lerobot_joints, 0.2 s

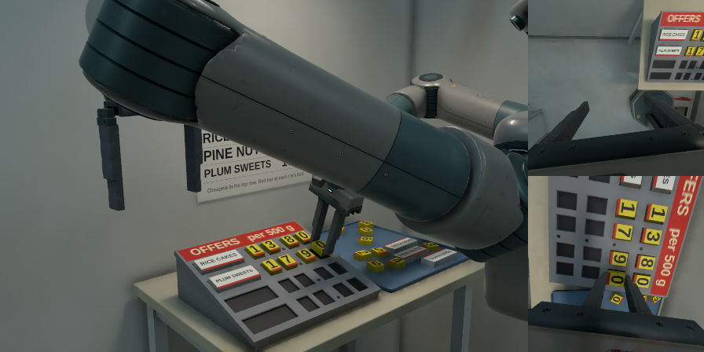R joints 105 27 -109 120 -103 76 14, 571 -93 101, 31 -4 -95, 94 -15 31, 39. L joints 145 60 -125 105 118 -98 38, 500 418 335, 0 0 -100, 0 -100 0, 128. Torso joints 624. Base. Camera -121 850 510, 67 -72 -20, -73 -68 -2
{"right_j1.pos": 105.1, "right_j2.pos": 27.1, "right_j3.pos": -108.9, "right_j4.pos": 120.1, "right_j5.pos": -102.7, "right_j6.pos": 76.3, "right_j7.pos": 14.0, "right_grip.pos": 30, "left_j1.pos": 145.5, "left_j2.pos": 60.5, "left_j3.pos": -125.1, "left_j4.pos": 104.9, "left_j5.pos": 117.6, "left_j6.pos": -98.4, "left_j7.pos": 38.3, "left_grip.pos": 100, "t1.pos": 624.2, "forward.pos": 0.0, "left.pos": 0.0, "turn_left.pos": 0.0}

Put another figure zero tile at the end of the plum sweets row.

{"right_j1.pos": 104.6, "right_j2.pos": 27.1, "right_j3.pos": -109.1, "right_j4.pos": 119.9, "right_j5.pos": -103.3, "right_j6.pos": 76.1, "right_j7.pos": 13.8, "right_grip.pos": 26, "left_j1.pos": 145.5, "left_j2.pos": 60.5, "left_j3.pos": -125.1, "left_j4.pos": 104.9, "left_j5.pos": 117.6, "left_j6.pos": -98.4, "left_j7.pos": 38.3, "left_grip.pos": 100, "t1.pos": 624.1, "forward.pos": 0.0, "left.pos": 0.0, "turn_left.pos": 0.0}
